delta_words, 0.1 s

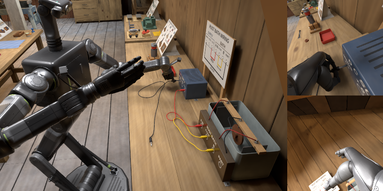R -69 317 688, 49 -9 87, 77 -43 -48, 96, tips 15 -12 123, 21 106 124, 4 106 125, -13 107 122, -28 104 102. L 198 797 1394, 38 92 -12, 9 -17 -98, 2, tips 19 -34 106, 19 -57 108, 7 -46 63, -10 -43 55, -22 -42 51. Base. Camera 840, -2 55 84, 100 3 0

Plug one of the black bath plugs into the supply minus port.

R right 0 L right 7 away 1 tipaway 0 close 2t500492496i501509495m500500500r500499500l500500500
